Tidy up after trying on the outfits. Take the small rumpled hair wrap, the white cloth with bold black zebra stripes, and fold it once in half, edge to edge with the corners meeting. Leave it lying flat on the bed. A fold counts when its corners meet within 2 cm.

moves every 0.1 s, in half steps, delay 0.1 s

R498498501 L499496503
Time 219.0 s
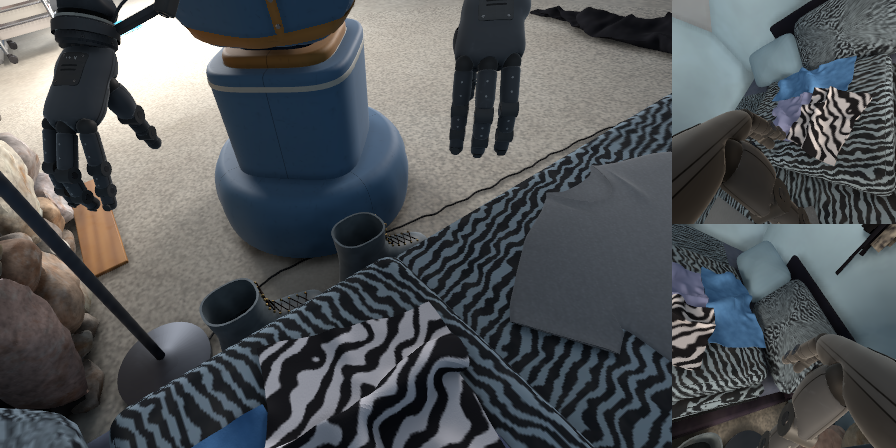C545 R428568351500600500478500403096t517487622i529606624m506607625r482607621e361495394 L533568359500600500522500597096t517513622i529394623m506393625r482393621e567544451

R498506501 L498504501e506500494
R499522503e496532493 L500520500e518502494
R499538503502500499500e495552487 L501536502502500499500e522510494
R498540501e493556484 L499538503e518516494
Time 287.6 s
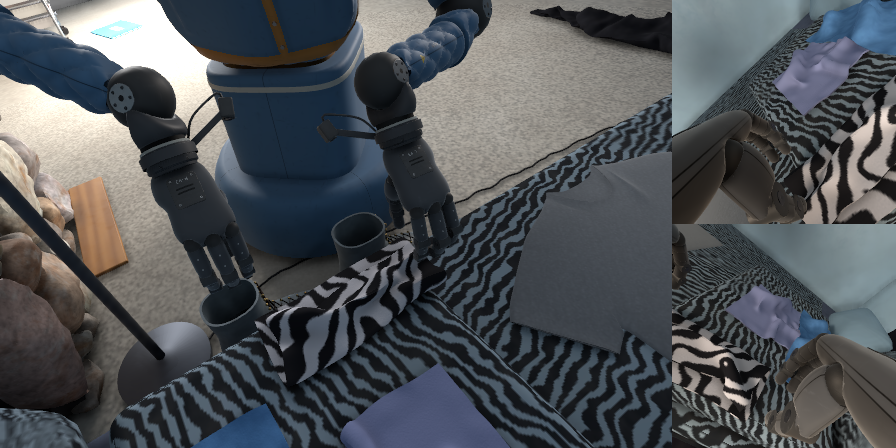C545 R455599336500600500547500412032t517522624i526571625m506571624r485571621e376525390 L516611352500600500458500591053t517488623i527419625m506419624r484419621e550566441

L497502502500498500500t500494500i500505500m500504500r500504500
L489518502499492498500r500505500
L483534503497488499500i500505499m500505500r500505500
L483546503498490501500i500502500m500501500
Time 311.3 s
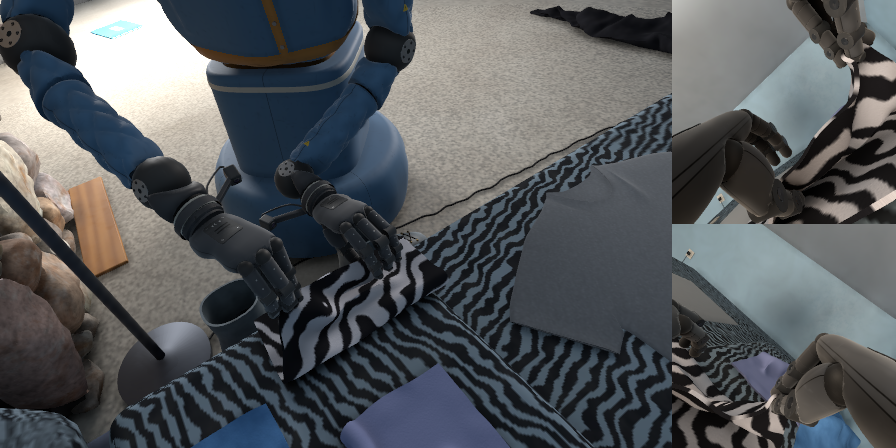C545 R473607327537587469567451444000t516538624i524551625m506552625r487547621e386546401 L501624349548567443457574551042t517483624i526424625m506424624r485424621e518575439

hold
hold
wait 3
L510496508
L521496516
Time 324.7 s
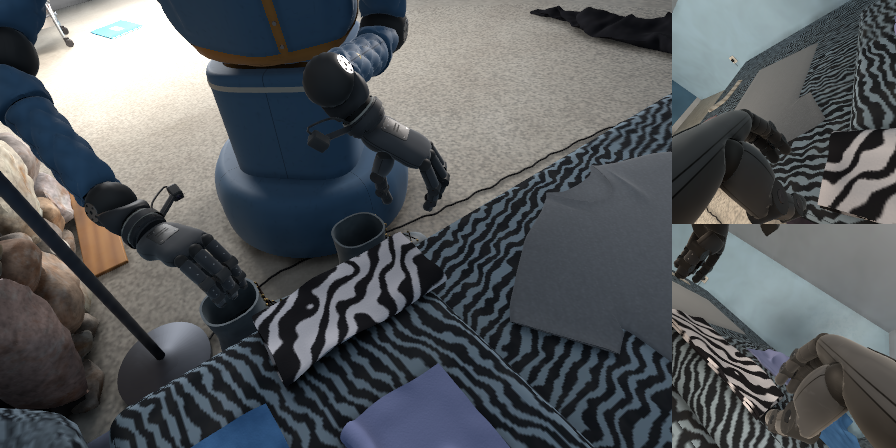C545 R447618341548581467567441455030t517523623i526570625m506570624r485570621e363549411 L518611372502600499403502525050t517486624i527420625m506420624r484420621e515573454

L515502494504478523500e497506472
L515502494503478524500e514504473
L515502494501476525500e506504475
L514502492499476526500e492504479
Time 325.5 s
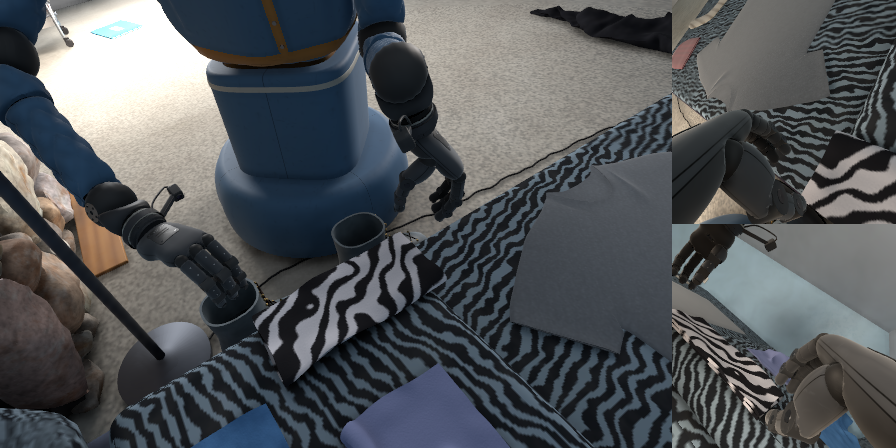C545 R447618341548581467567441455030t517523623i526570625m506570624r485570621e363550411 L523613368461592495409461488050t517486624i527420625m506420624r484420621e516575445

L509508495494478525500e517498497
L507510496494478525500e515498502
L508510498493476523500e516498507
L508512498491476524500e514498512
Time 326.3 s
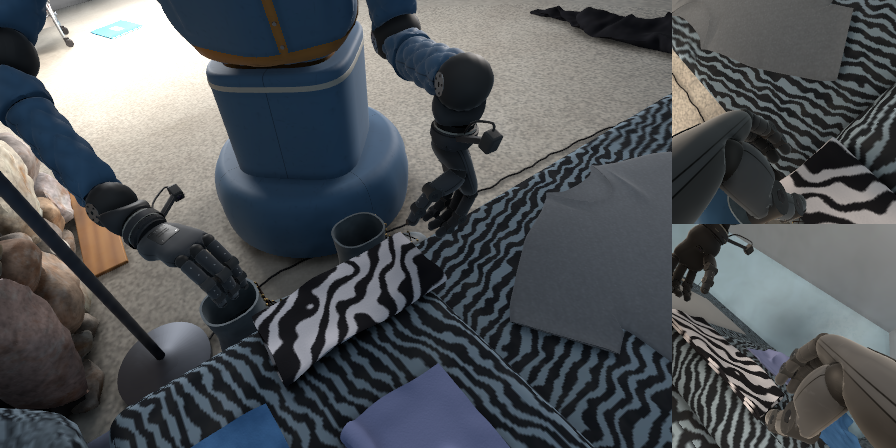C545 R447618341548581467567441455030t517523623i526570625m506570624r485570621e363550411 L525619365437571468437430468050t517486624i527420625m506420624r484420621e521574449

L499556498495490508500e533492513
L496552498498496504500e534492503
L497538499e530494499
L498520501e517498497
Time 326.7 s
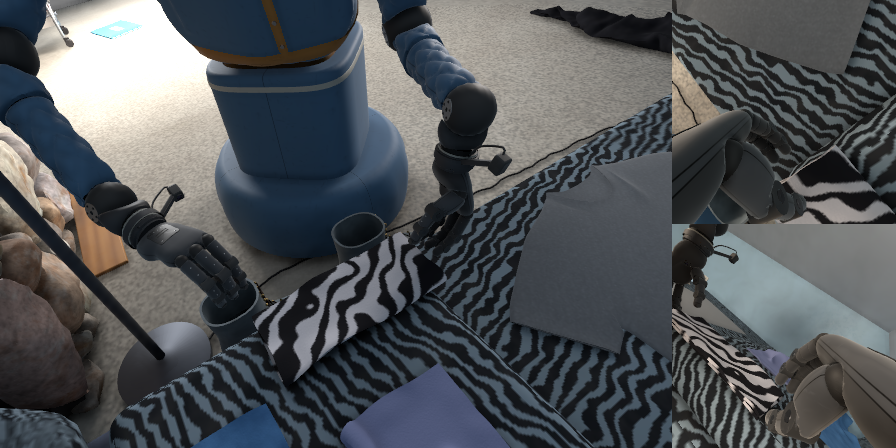C545 R447618341548581467567441455030t517523623i526570625m506570624r485570621e363549411 L524629364435564459446423466050t517486624i527420625m506420624r484420621e528572453

Le505500497
hold
L501496502
hold
hold
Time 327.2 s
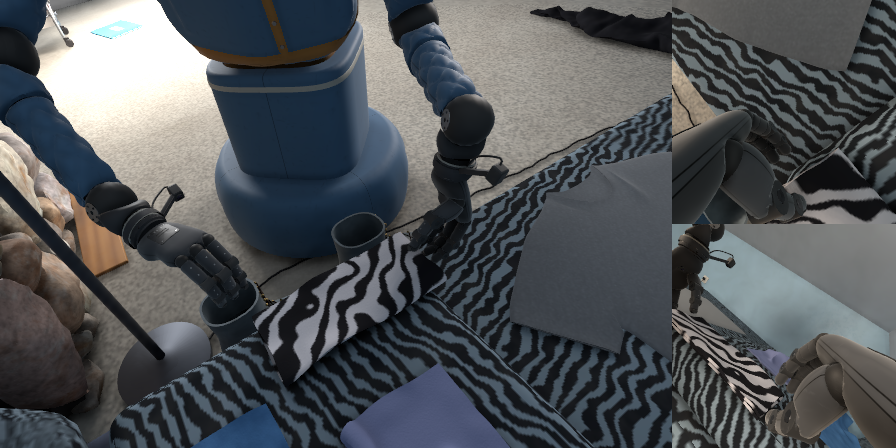C545 R447618341548581467567441455030t517523623i526570625m506570624r485570621e363550411 L524632364435564459446423466050t517486624i527420625m506420624r484420621e530572453

L490498494e502502492
L481498488e505502485
L477496486e507502484
L477494486e507502484
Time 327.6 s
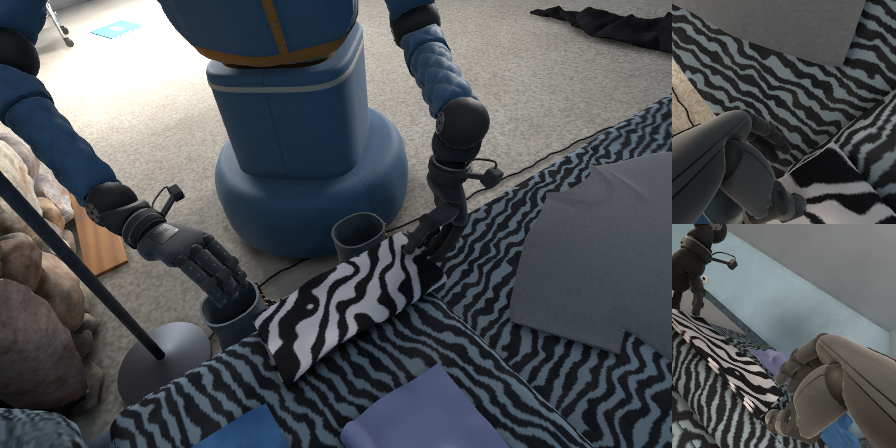C545 R447618341548581467567441455030t517523623i526570625m506570624r485570621e363550411 L521632362435564459445423466050t517486624i527420625m506420624r484420621e530572452

L478494487e507500484
L479490489e508500486
L487482494e513498490
L493476497e515496494
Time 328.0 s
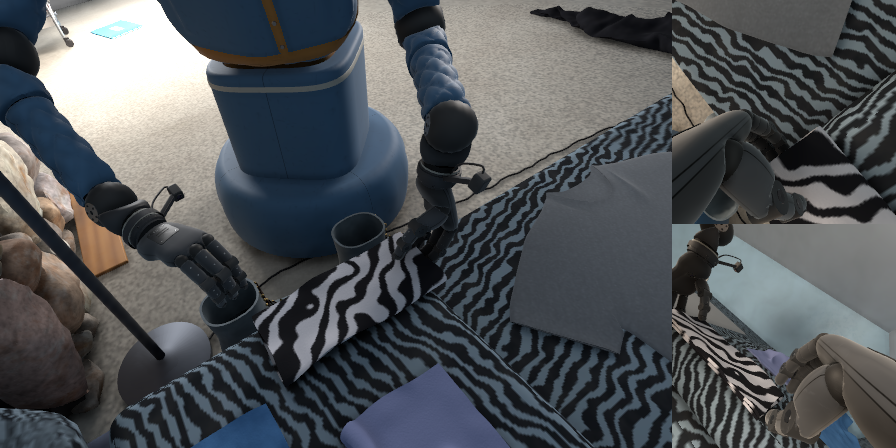C545 R447618341548581467567441455030t517523623i526570625m506570624r485570621e363550411 L517631359435564459445423466050t517486624i527420625m506420624r484420621e533572449

L496472500e511498496
L497472499e507500496
L493474497
L490476494
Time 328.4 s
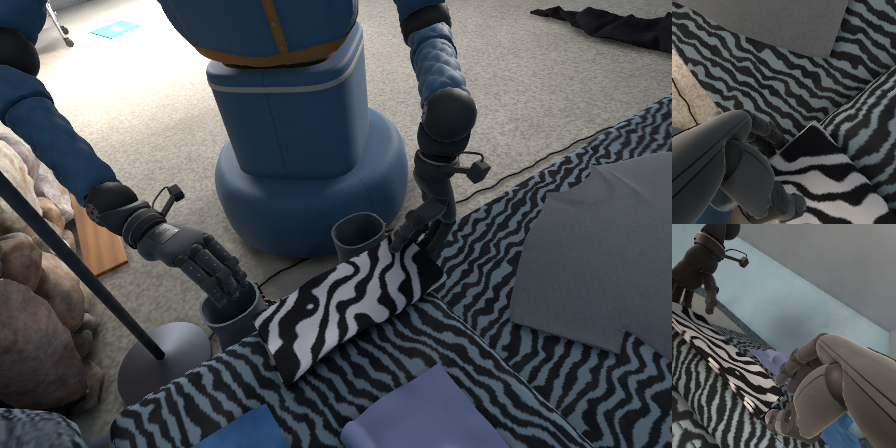C545 R447618341548581467567441455030t517523623i526570625m506570624r485570621e363550411 L516626359435564459445423466050t517486624i527420625m506420624r484420621e535571449

L493486497
L497494499
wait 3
L501498502t500496500i500503500m500502500r500503500
L504500502t500493500i500505500m500505500r500505500
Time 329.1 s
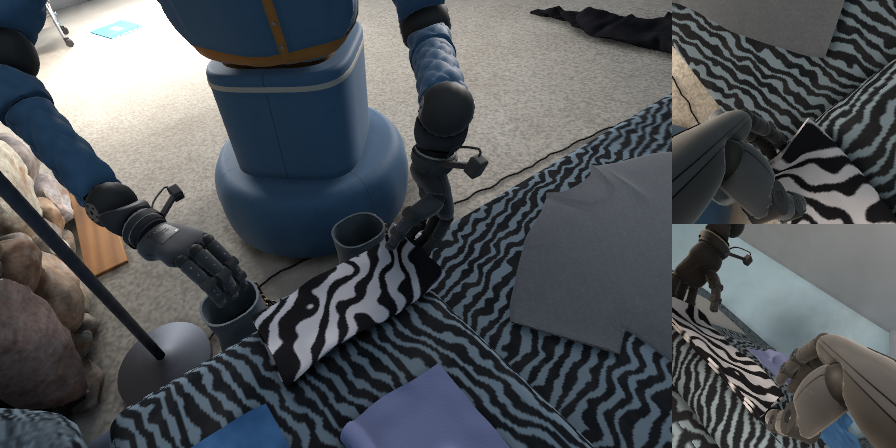C545 R447618341548581467567441455030t517523623i526570625m506570624r485570621e363550411 L515624358435564459446423466050t517486624i527420625m506420624r484420621e534571448

L504502502r500505500
L501502502t500496500i500505500m500505500r500505500
L502502503t500496500i500505500m500504500r500505500
L502502503i500505500m500505500r500505500
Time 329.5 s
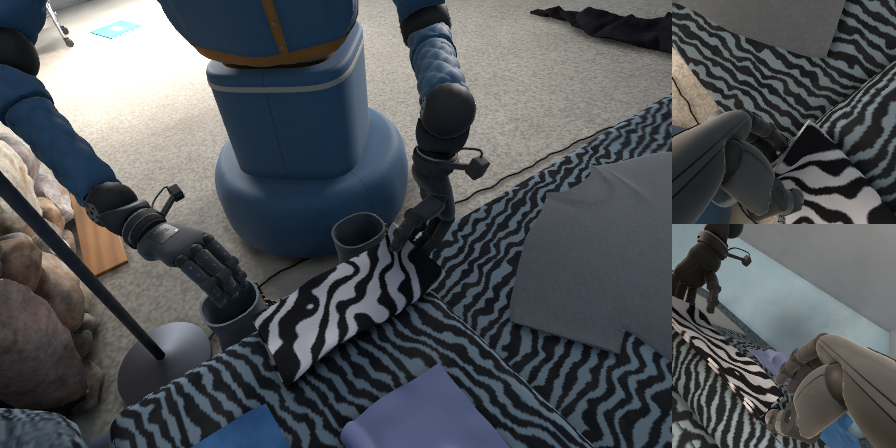C545 R447618341548581467567441455030t517523623i526570625m506570624r485570621e363550411 L515624358435564459446423466038t517480624i526425625m506425624r485425621e535571448

L504500502t500496500i500505500m500504500r500505500
L504500502t500496500i500505500m500504500r500505500
L502502503t500496500i500505500m500504500r500505500
L502502503t500496500i499505500m500504500r500505500
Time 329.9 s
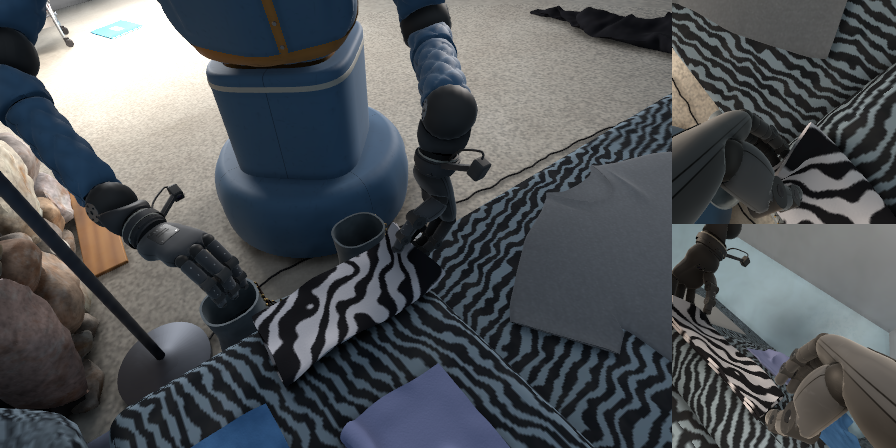C545 R447618341548581467567441455030t517523623i526570625m506570624r485570621e363550411 L516625359435564459446423466028t517476624i525432625m506431624r486432621e535571448

L501500502t500496500i499505500m500504500r500505500
L501500502t500496500i499506500m500504500r500505500
L501502502t500495500i499506500m500504500r500505500
L504502502t500495500i499506500m500504500r500505500
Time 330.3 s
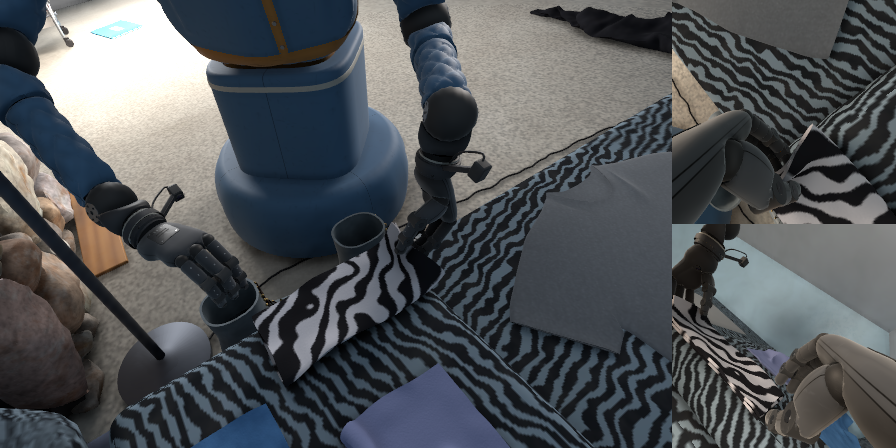C545 R447618341548581467567441455030t517523623i526570625m506570624r485570621e363550411 L516626359435564460446423466017t517471624i525438625m506436624r486438621e535571449

L504500502t500495500i499506500m500505500r500505500
L502500503t500495500i499506500m500505500r500505500
Lt500495500i499507499m500505500r500506500
Lt500494499i499508498m500505500r501506500
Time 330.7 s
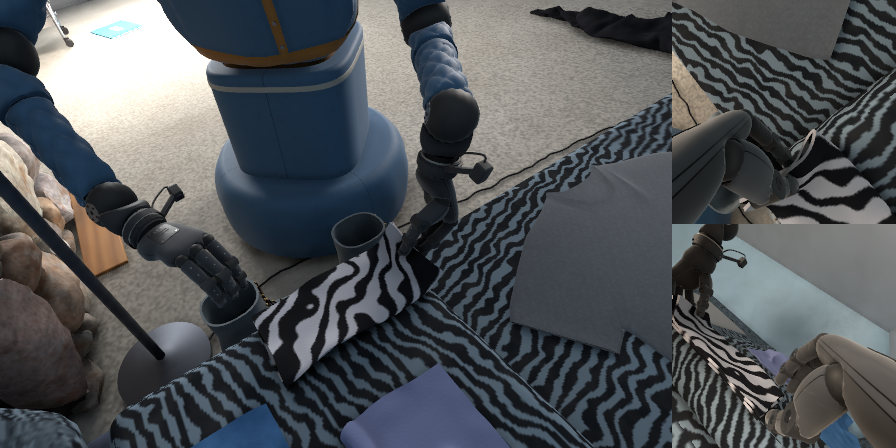C545 R447618341548581467567441455030t517523623i526570625m506570624r485570621e363550411 L517627360435564459446423466006t517466624i524445626m506442625r487445621e535571449

Lt500492499m500505500r501506500
Lt500497499i500503499m500506500
Li500503499m500506499
Lm500507499
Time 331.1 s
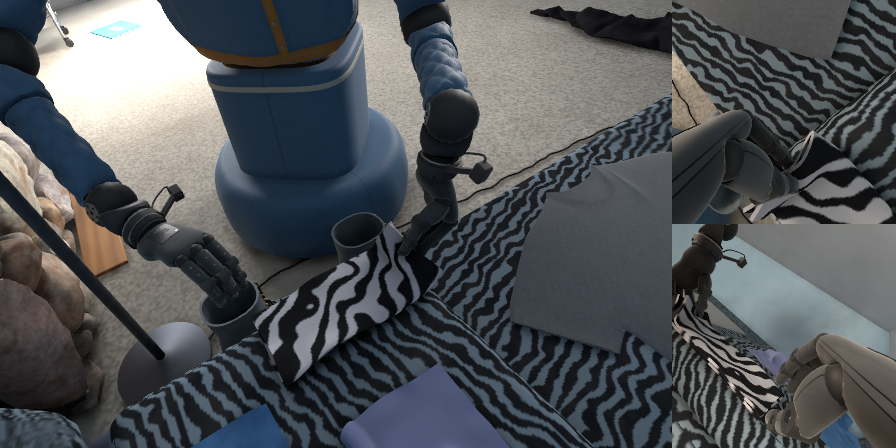C545 R447618341548581467567441455030t517523623i526570625m506570624r485570621e363550411 L517627360435564459446423466004t517466625i524446626m506446626r487451621e535571449

L500498500t501488497i499507498m500503498
Lt501482495i499510496m500503497
Lt502478493i499512495m500504496
Lt502479493
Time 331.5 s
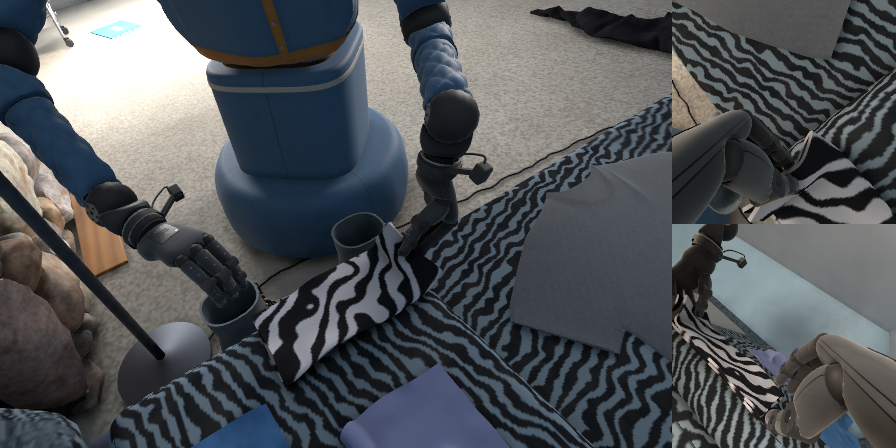C545 R447618341548581467567441455030t517523623i526570625m506570624r485570621e363550411 L517627360435564459446423466002t517465625i524447626m506447625r487452621e535571449

Lm500506497
hold
L505496504
L513496511
L521498516
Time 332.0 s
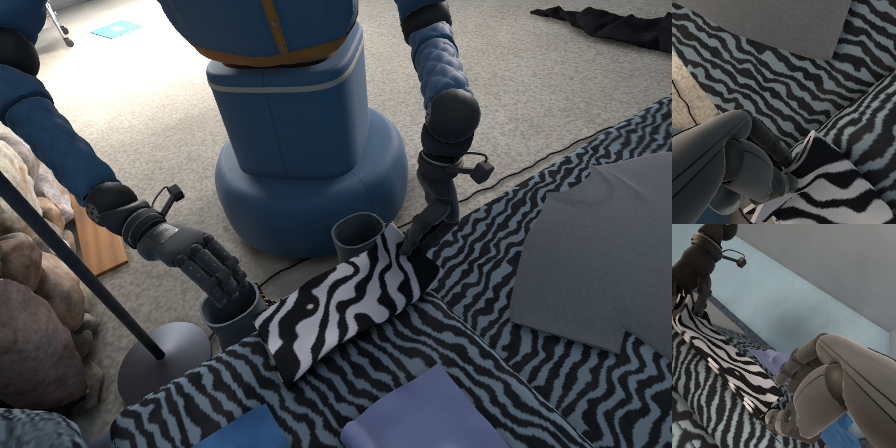C545 R447618341548581467567441455030t517523623i526570625m506570624r485570621e363550411 L518627361435564459446423466001t517464624i524446626m506446625r487452621e536571450

L525498515
L528498516
L526498517
L527498519
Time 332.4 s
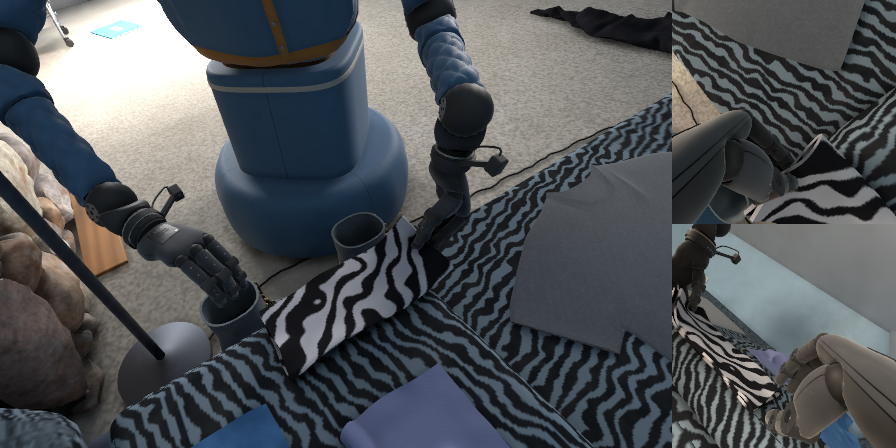C545 R447618341548581467567441455030t517523623i526570625m506570624r485570621e363550411 L524628364435564460446423466001t517464624i524446626m506446625r487452621e538569453

L526496517
L519496512
L509498507
hold
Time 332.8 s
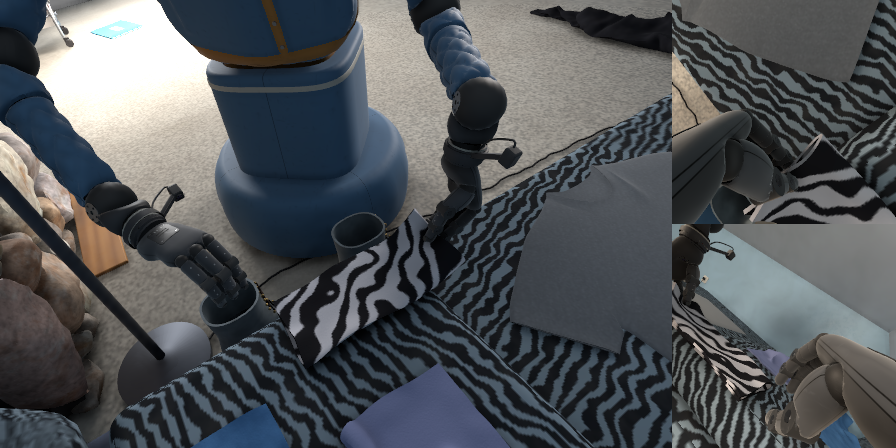C545 R447618341548581467567441455030t517523623i526570625m506570624r485570621e363550411 L528628366435564459446423466001t517464624i524446626m506446625r487452621e540568456

hold
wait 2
L516498511
L534502522
L547506528
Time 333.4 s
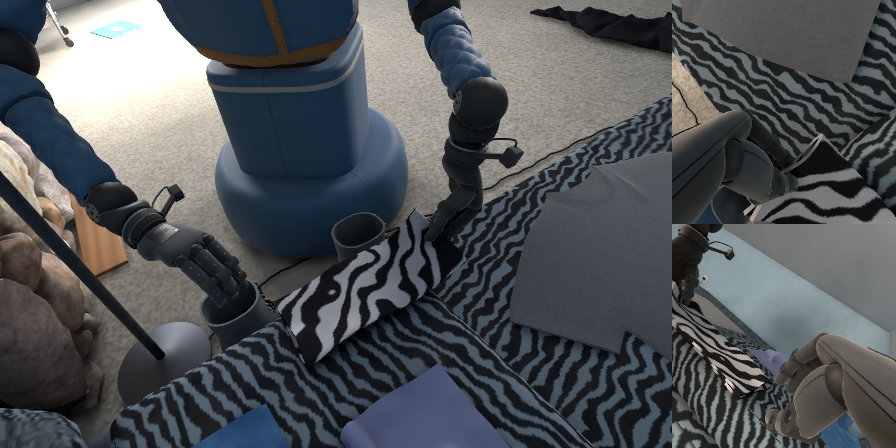C545 R447618341548581467567441455030t517523623i526570625m506570624r485570621e363550411 L531628368435564459446423466001t517464624i524446626m506446625r487452621e541567458

L551506530
L552508532
L552510532
L552512532e523484514
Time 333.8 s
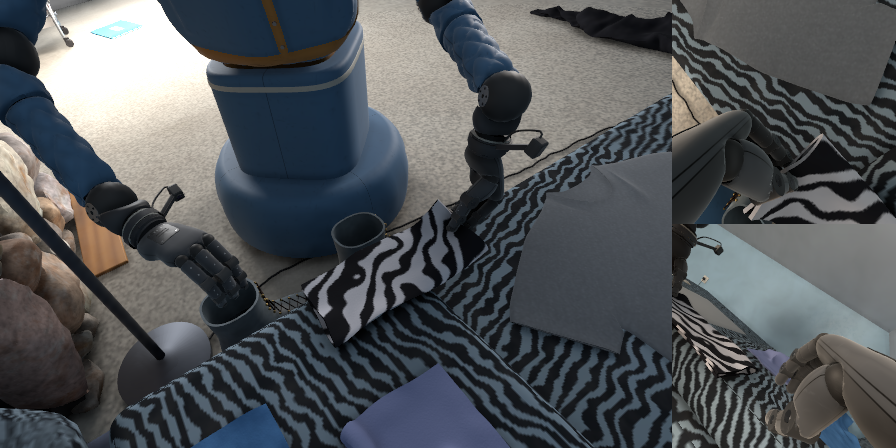C545 R447618341548581467567441455030t517523623i526570625m506570624r485570621e363550411 L540630374435564459446423466001t517464624i524446626m506446625r487452621e545564461

L552514532e522484513
L551516530e515486510
L549518531
L551520530498498501500
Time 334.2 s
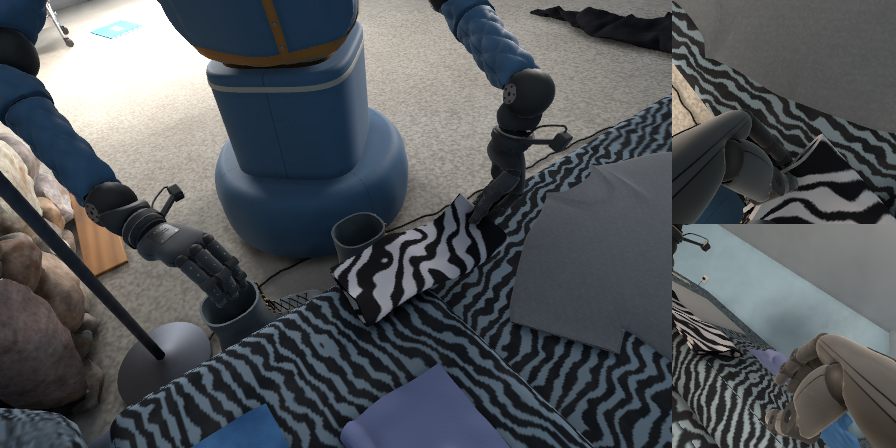C545 R447618341548581467567441455030t517523623i526570625m506570624r485570621e363550411 L552634381435564459446423466001t517464624i524446626m506446625r487452621e549561465

L549520531
L549516531
L549516531498500501500
L550514533
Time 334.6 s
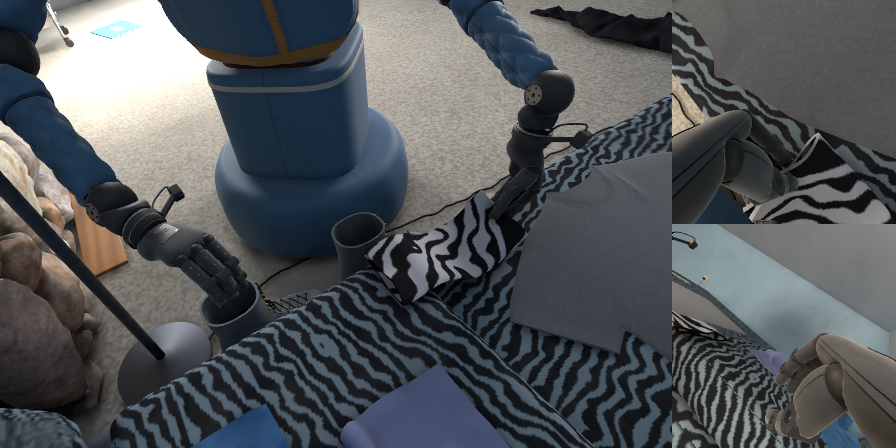C545 R447618341548581467567441455030t517523623i526570625m506570624r485570621e363549411 L563639388434563458447422466001t517464624i524446626m506446625r487452621e551558466

L550514533
L552512532500500500500
L549510531
L544508527498500501500
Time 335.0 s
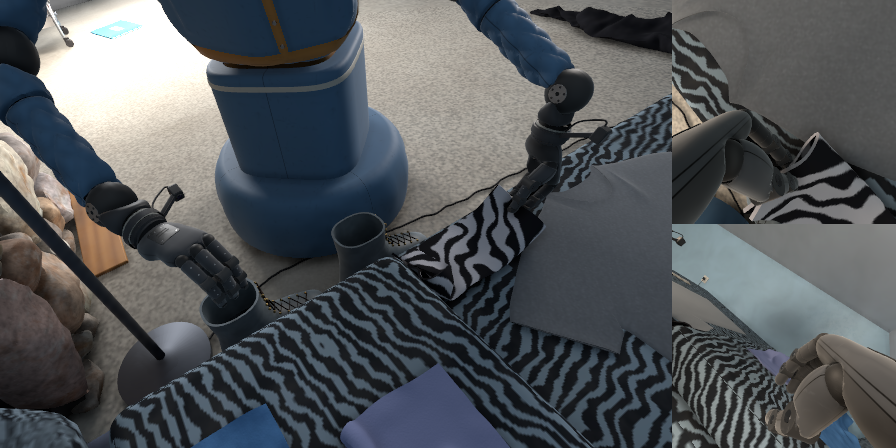C545 R447618341548581467567441455030t517523623i526570625m506570624r485570621e363549411 L574643395434562458447422467001t517464624i524446626m506446625r487452621e554557466

L535506523
L520502514
hold
hold
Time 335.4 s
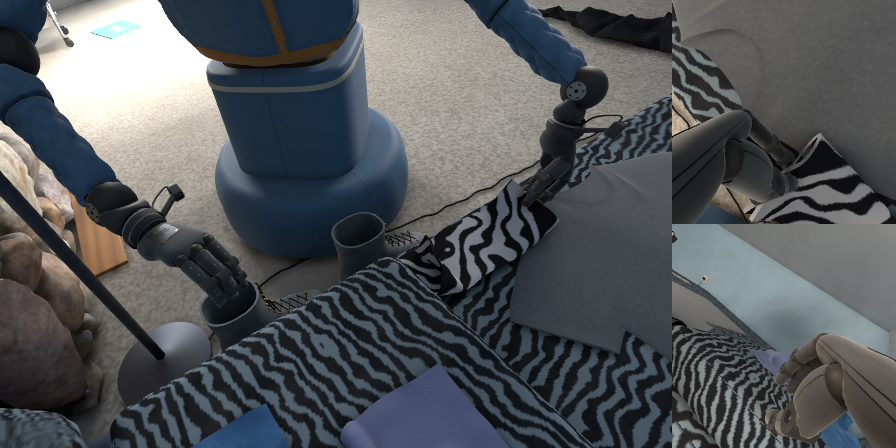C545 R447618341548581467567441455030t517523623i526570625m506570624r485570621e363549411 L582644400433561458448421468001t517464624i524446626m506446625r487452621e557556465

hold
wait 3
L500494500t502482494i499511496m500505498
Lt501492496i500503498m500498498r499493500
L501492502t500505499i501490500m500489499r499487501
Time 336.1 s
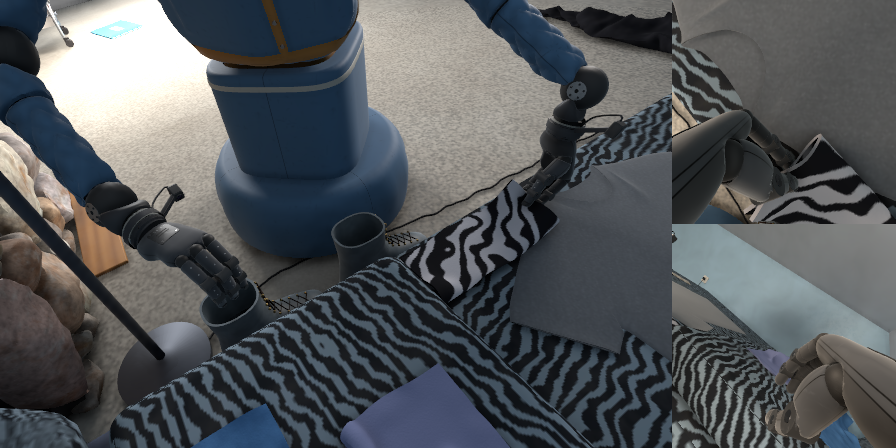C545 R447618341548581467567441455030t517523623i526570625m506570624r485570621e363549411 L582644399433561458448421467002t517464624i524446626m506446625r487452621e557555465

L501492502t500511499i501486499m500488499r498478502
L504490502t500513500i501485499m500488500r499485500
L505490504t500508500i501492499m500494500r499493498
L509492507i500498500
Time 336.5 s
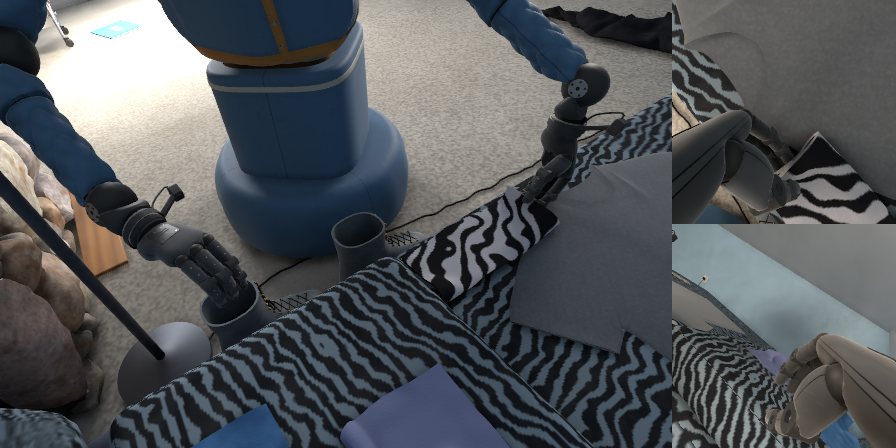C545 R447618341548581467567441455030t517523623i526570625m506570624r485570621e363549411 L582643400433562458448421467023t517473623i525433625m506434624r486432623e557555465

L515494510
L520494514
L524494516
L527492519t500499500
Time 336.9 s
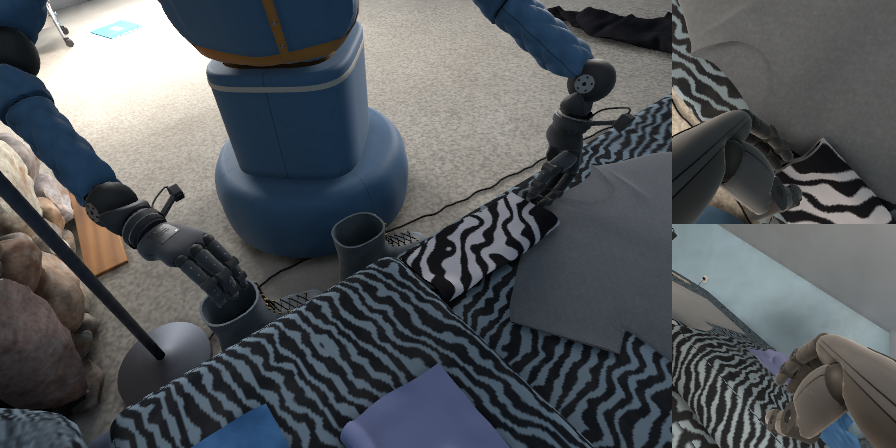C545 R447618341548581467567441455030t517523623i526570625m506570624r485570621e363549411 L586642402433561458448421467029t517476623i526431625m506431624r485431621e559554465

L528490520
L530482519
L527470519
L518454515502502496500
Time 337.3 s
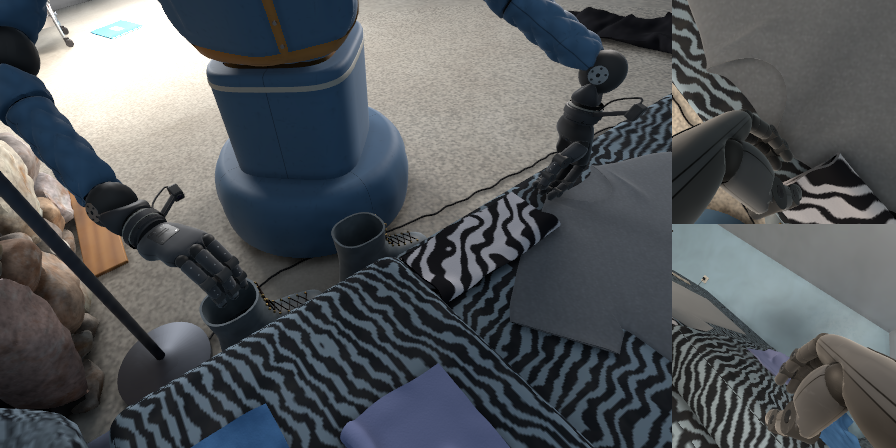C545 R447618341548581467567441455030t517523623i526570625m506570624r485570621e363549411 L592640406433561458448421467028t517475623i526431625m506431624r485431621e561552465

L508442514505506492500
L493438511507512489500
L482440509509516483500
L474450506509520480500
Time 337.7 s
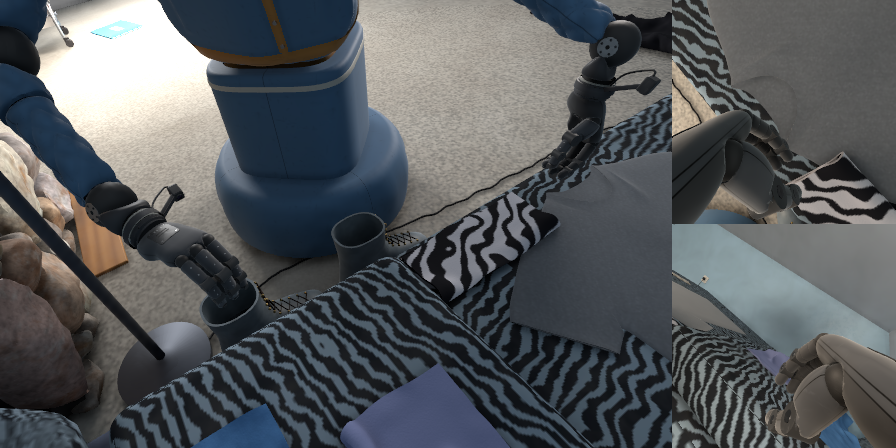C545 R447618341548581467567441455030t517523623i526570625m506570624r485570621e363549411 L594629409435567463442425467028t517475623i526431625m506431624r485431621e563546473

L468460505509522480500
L464466503507522480500
L464466503507522480500
L467468503507520480500
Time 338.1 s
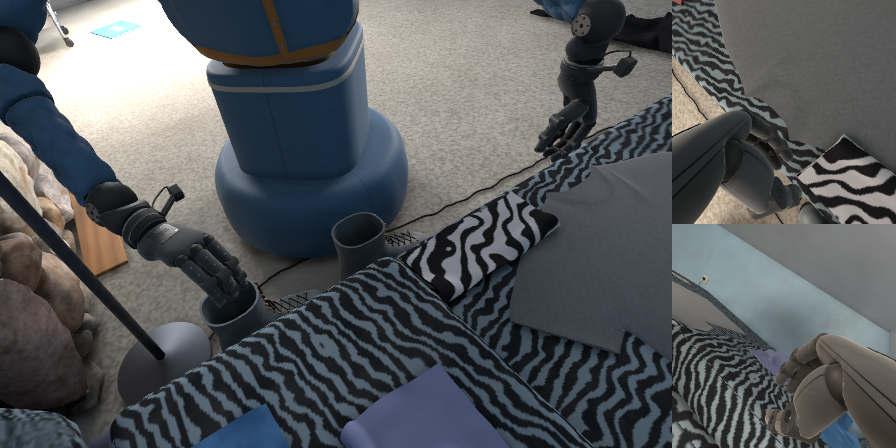C545 R447618341548581467567441455030t517523623i526570625m506570624r485570621e363549411 L588621410442579478426438473028t517475623i526431625m506431624r485431621e563539480

L470472504505520481500
L474478504503516486500
L480484502501512490500
L489490502501506495500
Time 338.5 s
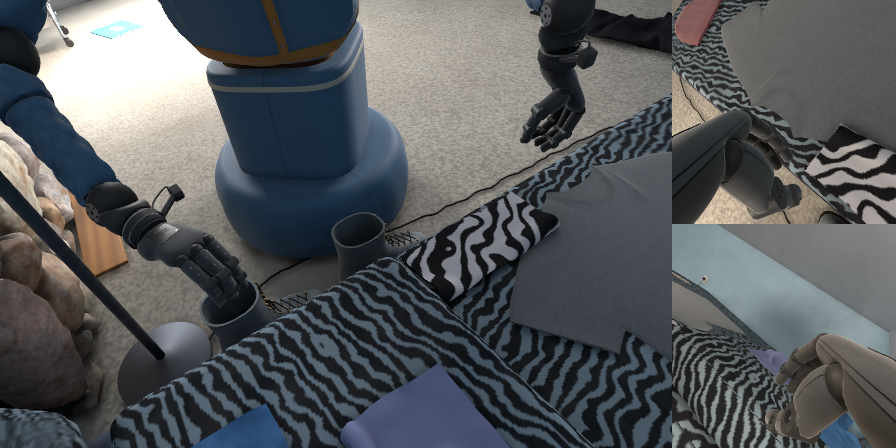C545 R447618341548581467567441455030t517523623i526570625m506570624r485570621e363549411 L581615411452587490415451482028t517475623i526431625m506431624r485431621e562536484

hold
hold
hold
L487498489499510498500t500504500i500497500m500496500r500496500
